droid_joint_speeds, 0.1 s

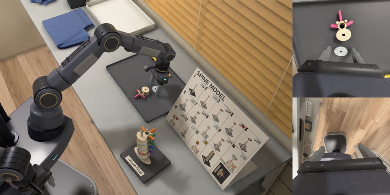R joints -20 8 3 104 -19 77 29, 370 -151 1043, 0 0 -100, 0 -100 0, 110. L joints 51 43 -9 63 -6 72 0, 329 624 807, -14 -20 -97, -81 58 0, 65. Torso joints 466. Base. Camera 866 -298 1981, -35 55 -76, 85 53 -1

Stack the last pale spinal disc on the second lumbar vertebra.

[0.00, 0.00, 0.00, 0.00, 0.00, 0.00, 0.00, 0.00, 0.01, 0.04, 0.00, -0.01, 0.00, -0.03, -0.01, 0.41, 0.000, 0.000, 0.000, 0.00]
